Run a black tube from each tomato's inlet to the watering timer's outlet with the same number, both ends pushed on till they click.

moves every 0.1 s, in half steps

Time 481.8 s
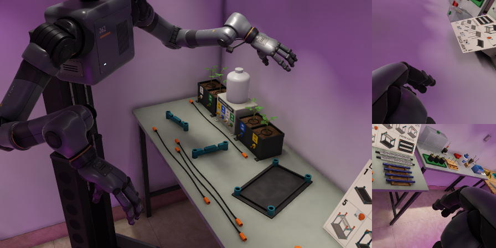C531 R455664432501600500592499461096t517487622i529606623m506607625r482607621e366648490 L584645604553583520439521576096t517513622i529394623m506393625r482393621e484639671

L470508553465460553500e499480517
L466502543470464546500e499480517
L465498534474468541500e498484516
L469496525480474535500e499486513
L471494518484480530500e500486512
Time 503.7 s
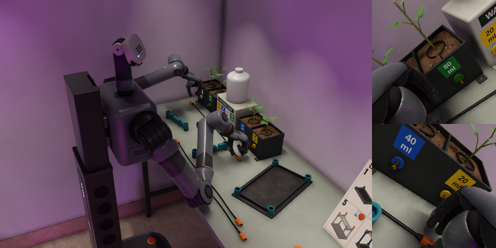C531 R554756619500600500597500526026t517525624i525568625m506568625r487540566e508746534 L508739736499600500408500460026t516474624i525432624m506432625r487459567e406722700

R497536502
R500530500e496500486
R500524500
R500514500500498500500
hold
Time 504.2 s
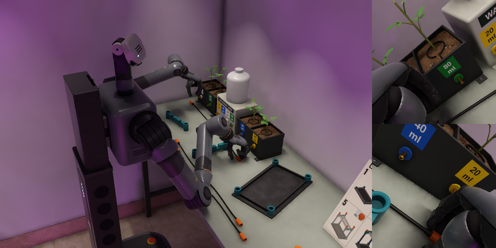C531 R554762620501600500596499527026t517526624i525568625m506568625r487540566e506746532 L508739735500600500408500460026t516474624i525432624m506432625r487459567e406722700

hold
Rt500502500i500499500m500499500
Rt500506500i500496500m500495500
hold
R502508499t501506500i500495500m500495500
R503508498t501507499i500495500m500495500
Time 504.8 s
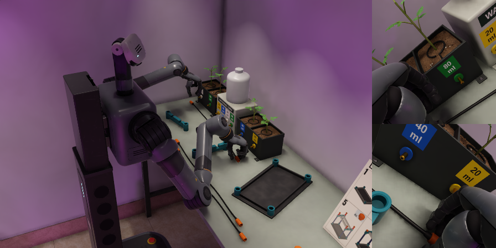C531 R553762620500600500596500527020t516527624i525564625m506563625r487540566e506746532 L508739735500600500408500460026t516474624i525432624m506432625r487459567e406722700

Rt501508499i500495500m500495500
Rt501508499i500495500m500495500
Rt501507499i500495500m500495500
Rt501502500i500495500m500500499
Rt501502499i499495500m500500499
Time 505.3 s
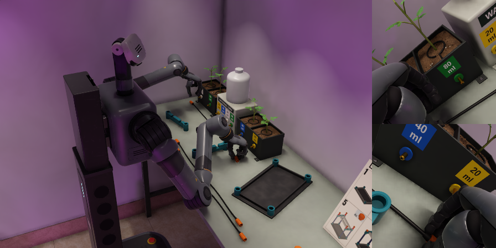C531 R553762620500600500596500527011t516530624i524557625m506558625r487540566e506746532 L508739735500600500408500460026t516474624i525432624m506432625r487459567e406722700

Rt501509498i500498499m500495498
Rt502518495i500494497m500491497r500500498
Rt503527491i499491495m500488495r500500497
R502494496t503527490i499489495m500488494r500500497 L503502501
R502476492r500500497 L504502502
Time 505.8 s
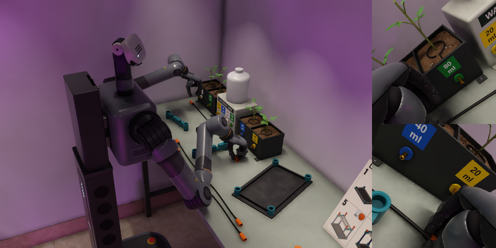C531 R553762620500600500596500527008t516532624i524556624m506557625r487540564e506746532 L508739736500600500408500460026t516474624i525432624m506432625r487459567e406722700

R506456484500498500500i499489496r500500497 L505502504
R509444473500496500500r500500497 L504502502
R516438459500492500500r500500497 L503502501
R525438443501490502500 L504502502
R529444438501488502500i499488495r500501497 L504502502
